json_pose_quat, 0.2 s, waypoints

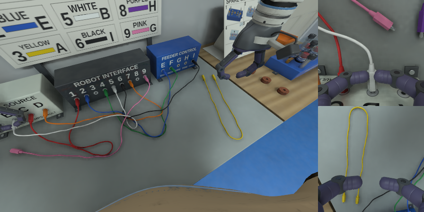R 346 -277 175, 0 0 -100, 0 100 0, 22, tips 0 -20 129, 0 19 130. L 381 434 41, 2 -10 -99, -30 95 -10, 5, tips 0 12 130, 0 -10 131. Base. Camera 107 -13 415, 59 -11 -80, -18 -98 0
{"right": {"position": [0.346, -0.277, 0.175], "rotation": [0.001, -0.001, 1.000, -0.002], "gripper": 0.022, "thumb": [0.000, -0.020, 0.129], "index": [0.000, 0.019, 0.130]}, "left": {"position": [0.381, 0.434, 0.041], "rotation": [0.004, -0.152, 0.987, -0.050], "gripper": 0.005, "thumb": [0.000, 0.012, 0.130], "index": [0.000, -0.010, 0.131]}, "base": [0.000, 0.000, 0.000]}

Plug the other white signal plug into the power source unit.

{"right": {"thumb": [0.000, -0.020, 0.130], "index": [0.000, 0.020, 0.130]}, "left": {"position": [0.391, 0.437, 0.042], "rotation": [0.007, -0.152, 0.987, -0.050], "gripper": 0.000, "thumb": [0.000, -0.005, 0.117], "index": [0.000, 0.017, 0.109]}}
